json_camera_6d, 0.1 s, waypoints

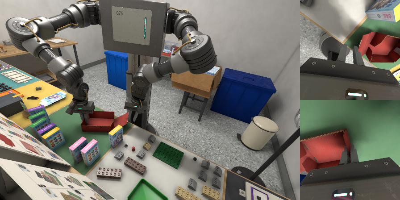R -359 115 768, -9 82 56, -100 -5 -8, 6. L -102 102 769, -29 79 54, -96 -22 -20, 20. Base. Camera 592, 8 -82 -57
{"right": {"position": [-0.359, 0.115, 0.768], "rotation": [0.037, 0.569, -0.821, -0.996, -0.049, -0.079], "gripper": 0.006}, "left": {"position": [-0.102, 0.102, 0.769], "rotation": [0.035, 0.576, -0.817, -0.956, -0.219, -0.196], "gripper": 0.020}, "base": [0.000, 0.000, 0.000]}

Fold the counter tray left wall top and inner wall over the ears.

{"right": {"position": [-0.359, 0.116, 0.769], "rotation": [0.035, 0.574, -0.818, -0.996, -0.044, -0.074], "gripper": 0.006}, "left": {"position": [-0.148, 0.088, 0.758], "rotation": [0.035, 0.577, -0.816, -0.872, -0.381, -0.307], "gripper": 0.020}, "base": [0.000, 0.000, 0.000]}
